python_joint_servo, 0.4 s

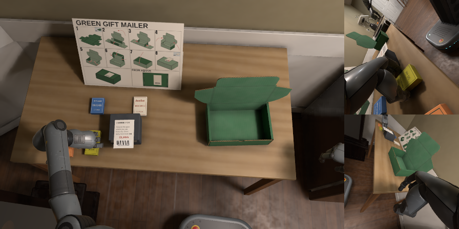R joints -15 58 13 135 82 -76 -25, 414 -290 147, -1 0 -100, 57 82 0, 23, tips 17 19 124, 26 74 125, 6 44 74, -13 40 67. L joints 0 69 1 66 112 -82 -119, 428 590 19, 30 2 -95, -10 100 -1, 28, tips 17 -16 123, 26 -77 124, 6 -44 70, -13 -41 62. Torso joints 661. Base. Camera 145 216 1213, 34 5 -94, 12 -99 -2
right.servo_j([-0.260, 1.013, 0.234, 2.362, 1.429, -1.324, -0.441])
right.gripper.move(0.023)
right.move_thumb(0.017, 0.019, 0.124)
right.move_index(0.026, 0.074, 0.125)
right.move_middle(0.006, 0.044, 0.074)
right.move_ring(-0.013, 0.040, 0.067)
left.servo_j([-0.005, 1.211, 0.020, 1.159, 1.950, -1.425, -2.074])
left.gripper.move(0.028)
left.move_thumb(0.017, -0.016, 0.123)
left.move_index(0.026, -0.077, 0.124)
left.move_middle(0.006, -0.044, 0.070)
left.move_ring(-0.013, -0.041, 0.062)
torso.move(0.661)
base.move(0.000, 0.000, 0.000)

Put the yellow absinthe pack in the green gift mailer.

right.servo_j([-0.260, 1.013, 0.234, 2.362, 1.428, -1.324, -0.440])
right.move_index(0.026, 0.073, 0.125)
left.servo_j([-0.009, 1.215, 0.023, 1.165, 1.949, -1.421, -2.072])
left.gripper.move(0.013)
left.move_thumb(0.017, -0.030, 0.122)
left.move_index(0.025, -0.064, 0.123)
left.move_middle(0.006, -0.044, 0.065)
left.move_ring(-0.013, -0.042, 0.058)
